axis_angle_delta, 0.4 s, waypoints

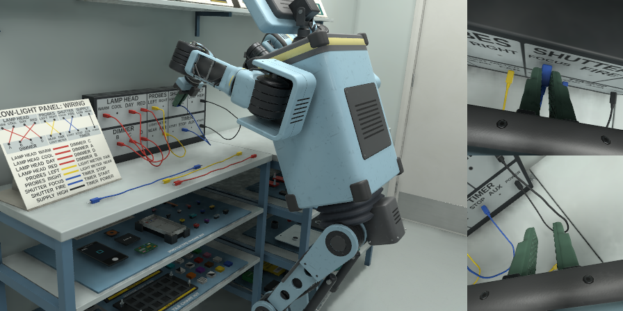R 474 -215 1091, 58 -26 -77, -43 -90 -1, 21. L 658 -60 1045, 60 0 -80, 0 -100 0, 11. Base. Camera -549 1263 1338, 55 -79 -27, -81 -58 5

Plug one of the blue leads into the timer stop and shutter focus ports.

right position: 0.2 0.0 -0.1; rotation: 0.23 0.97 -0.01 0.1
left position: 0.3 0.0 -0.1; rotation: 0.81 -0.31 0.50 0.2; gripper: 0.0
base: 0.0 0.0 0.0
